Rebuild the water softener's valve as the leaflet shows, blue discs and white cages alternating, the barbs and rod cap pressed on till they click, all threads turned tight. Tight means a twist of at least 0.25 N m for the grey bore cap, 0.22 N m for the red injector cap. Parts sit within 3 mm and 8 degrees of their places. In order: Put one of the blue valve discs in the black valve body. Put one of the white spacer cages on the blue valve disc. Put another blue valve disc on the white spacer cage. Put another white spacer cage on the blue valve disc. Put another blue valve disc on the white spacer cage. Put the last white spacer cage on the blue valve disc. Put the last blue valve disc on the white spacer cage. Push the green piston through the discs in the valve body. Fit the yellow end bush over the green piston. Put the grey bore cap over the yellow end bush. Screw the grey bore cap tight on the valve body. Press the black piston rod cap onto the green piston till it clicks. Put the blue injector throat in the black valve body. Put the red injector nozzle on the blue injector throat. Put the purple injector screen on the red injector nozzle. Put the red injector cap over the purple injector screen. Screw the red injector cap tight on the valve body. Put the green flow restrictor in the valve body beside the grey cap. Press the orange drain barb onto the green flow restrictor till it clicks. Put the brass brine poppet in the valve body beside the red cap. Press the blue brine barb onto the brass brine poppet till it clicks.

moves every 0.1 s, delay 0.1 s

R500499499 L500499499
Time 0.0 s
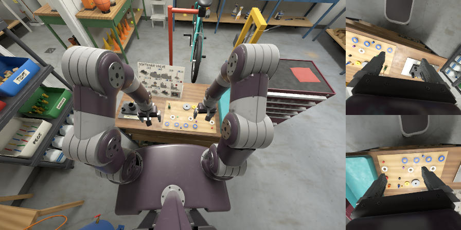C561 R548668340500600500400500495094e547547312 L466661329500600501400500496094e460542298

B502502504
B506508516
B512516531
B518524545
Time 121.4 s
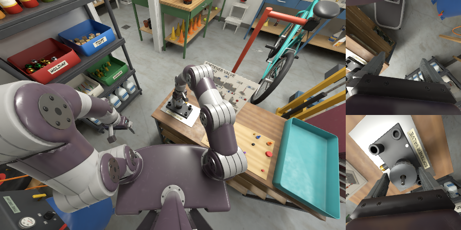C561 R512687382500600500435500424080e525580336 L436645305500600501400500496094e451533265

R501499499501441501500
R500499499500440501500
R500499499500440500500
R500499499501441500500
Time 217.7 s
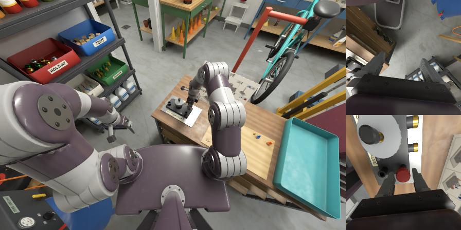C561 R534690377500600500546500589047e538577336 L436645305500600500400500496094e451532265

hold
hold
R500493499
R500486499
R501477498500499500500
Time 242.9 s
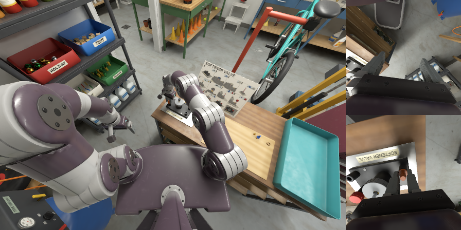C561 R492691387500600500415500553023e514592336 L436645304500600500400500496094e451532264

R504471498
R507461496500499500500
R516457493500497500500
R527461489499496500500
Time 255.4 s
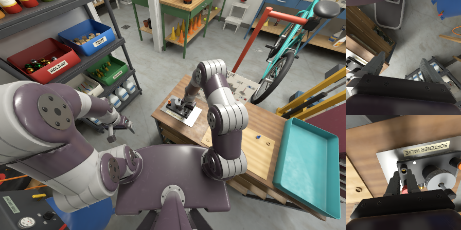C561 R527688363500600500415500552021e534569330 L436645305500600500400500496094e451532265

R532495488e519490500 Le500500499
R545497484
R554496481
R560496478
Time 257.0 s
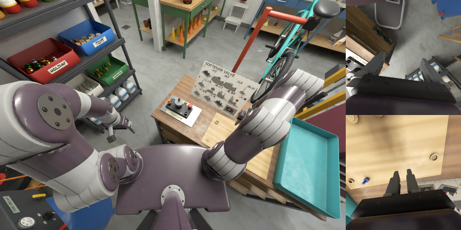C561 R617685333499600500415499552021e593567310 L435645305500600501400500496094e450532265

R561507479501500498500
R559506480
R554506481500500499500
R543509485
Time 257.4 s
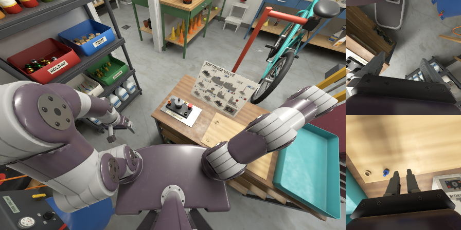C561 R645689323499600500415499552021e609579301 L435645305500600501400500496094e450532265

R531512489
R517514494
R507514498
R501508500
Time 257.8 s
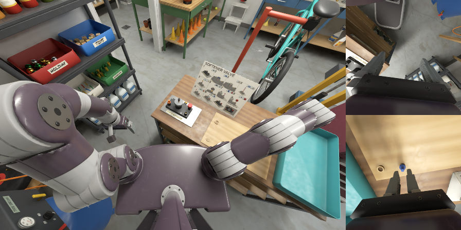C561 R656693319499600500415499552021e613586299 L435645305500600501400500496094e450532265

R500502500
hold
hold
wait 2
R498498500
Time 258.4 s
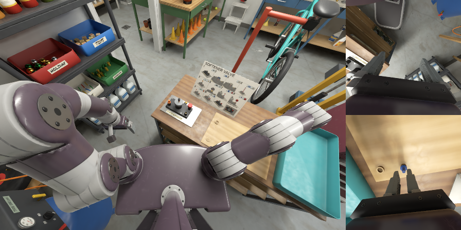C561 R657696319500600500415500552021e614588299 L435645305500600501400500496094e450532265

hold
hold
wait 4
R499503499
R499508499
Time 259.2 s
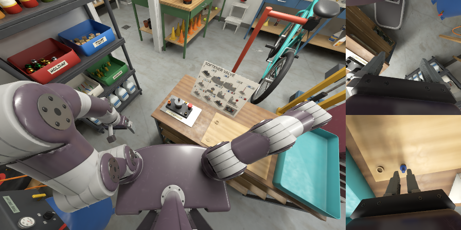C561 R657696319500600500415500552021e614588299 L435645305500600501400500496094e450532265

R498514499
R498518499
R499516499
R499510499
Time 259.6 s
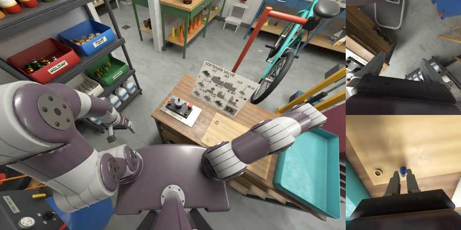C561 R657702319499600500415500552021e615593299 L435645305500600501400500496094e450532265

R499504499
R499500500
R499499500
R499499500500500500479
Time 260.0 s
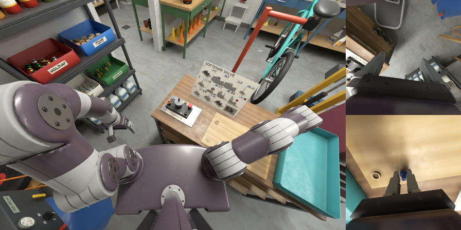C561 R657705319500600500415500552021e615595299 L435645305500600501400500496094e450532265

hold
hold
hold
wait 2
R499494499
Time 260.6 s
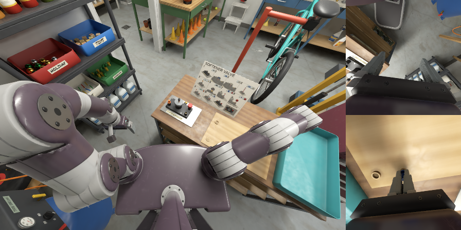C561 R657704319500600500415500552009e615595299 L435645305500600501400500496094e450532265

R499487500
R497478500
R494475501
R488481503
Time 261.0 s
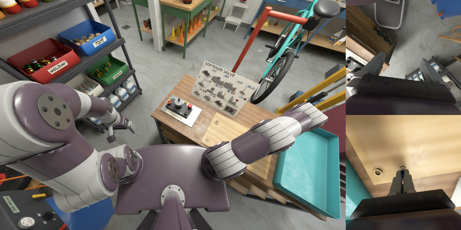C561 R656697319500600500415500552009e614588299 L435645305500600501400500496094e450532265

R480489506500500500500
R469492510
R457491514
R448488517
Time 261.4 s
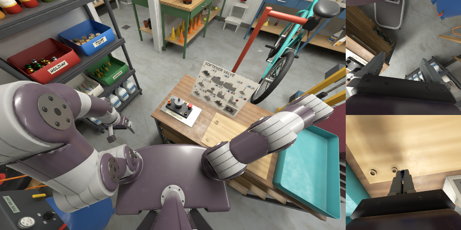C561 R643693323501600500415500552009e607580303 L435645305500600501400500496094e450532265

R443487518
R441487519
R441487519
R441486519
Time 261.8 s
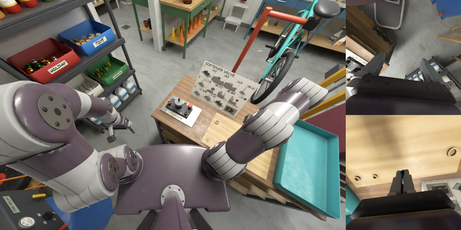C561 R619688332501600500415501552009e595569310 L435645305500600500400500496094e450532265

R441487519
R441488519500500501500
R441489520
R441491520
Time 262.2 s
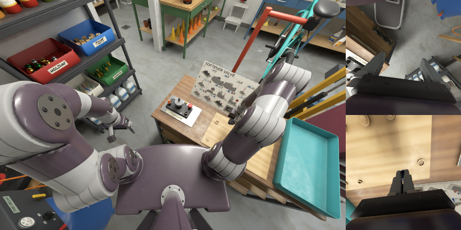C561 R597684339501600500415501552009e583564315 L435645305500600500400500496094e450532265

R441493520
R441495520
R440496520
R440497520
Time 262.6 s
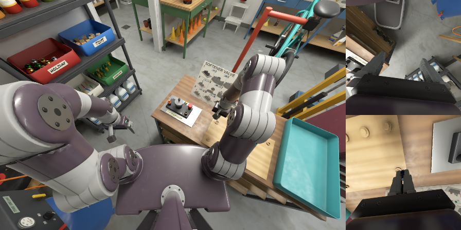C561 R569681348501600500415501552009e561560322 L435645305500600500400500496094e450532265

R440497520500500501500
R440497520
R441497520
R444497519
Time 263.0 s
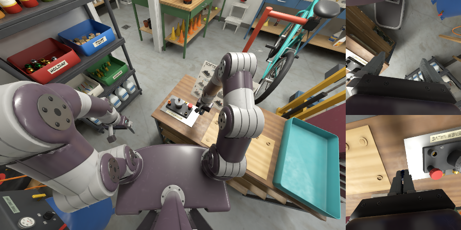C561 R547680356502600500415502552009e548561325 L436645305500600500400500496094e451532265

R448498517
R460503513
R472508509
R485512505
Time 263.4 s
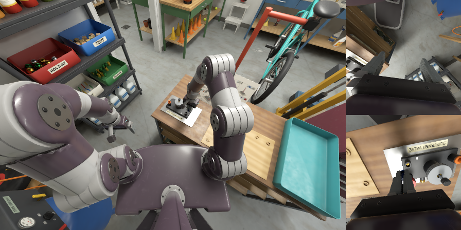C561 R528681362501600500415501553009e535564327 L436645305500600501400500496094e451532265

R494512503
R499508500
hold
hold
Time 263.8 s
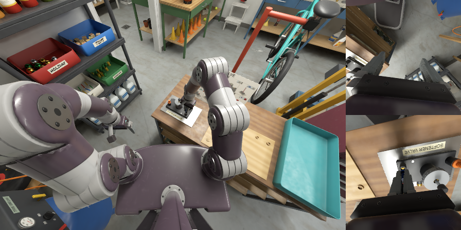C561 R525685363500600500415500552009e532568329 L436645305500600500400500496094e451532265

R500499499
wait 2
R501499499
R502500499
hold
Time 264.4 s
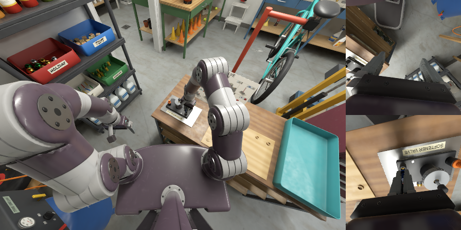C561 R525685363500600500415500552009e532568329 L436645305500600500400500496094e451532265

hold
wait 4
R500503498
R500507498
R500509499
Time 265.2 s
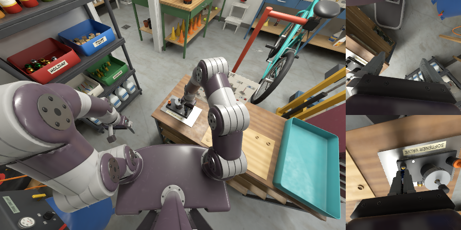C561 R525686363500600500415500552009e532569329 L436645305500600500400500496094e451532265

R500509499
R501508499
R501507499
hold
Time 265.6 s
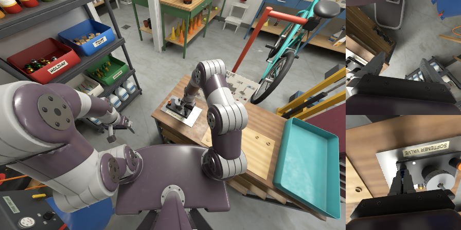C561 R525690363500600500415500553009e532572331 L436645305500600501400500496094e451532265

hold
R500499498
hold
R500500498
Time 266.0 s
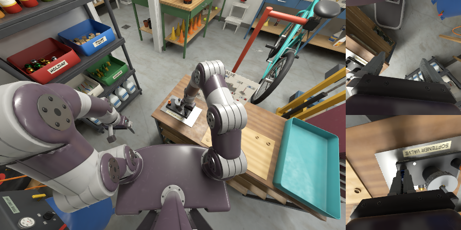C561 R525691363500600501415500552009e531573331 L436645305500600500400500496094e451532264

R500503498
R500506498
R500508499
R500511499
